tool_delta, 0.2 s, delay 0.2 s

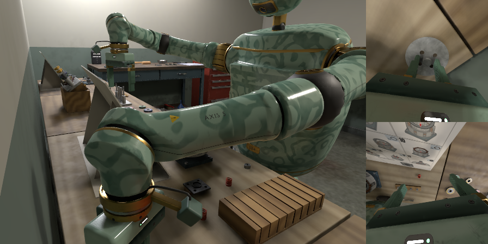R -231 153 893, -1 100 0, -79 -1 62, 110. L -68 325 262, -1 100 0, -46 -1 -89, 36. Base. Camera 342, 1 31 95, 100 -2 0

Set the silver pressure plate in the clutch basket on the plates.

R500500500 L500500500500500500464 B500500500
